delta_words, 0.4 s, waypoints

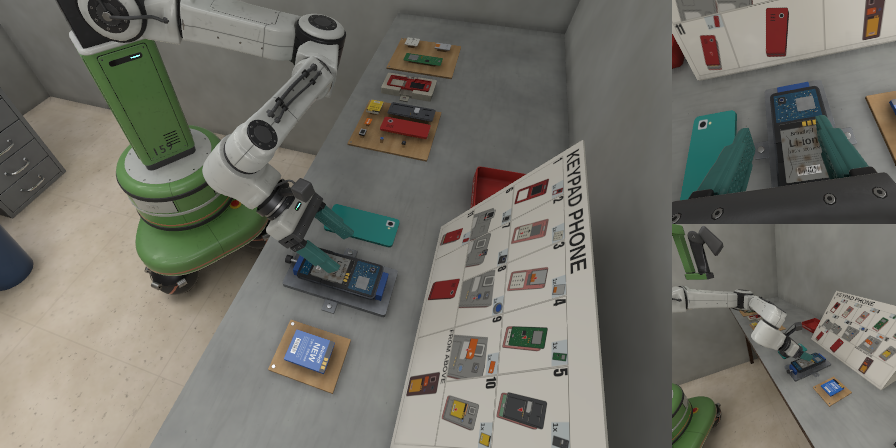R -10 547 382, 71 65 -25, -34 0 -94, 66. Base. Camera 618, -2 78 62, 100 2 0

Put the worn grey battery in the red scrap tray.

R left 8 down 21 near 17 tipleft 1 close 3 B500500500
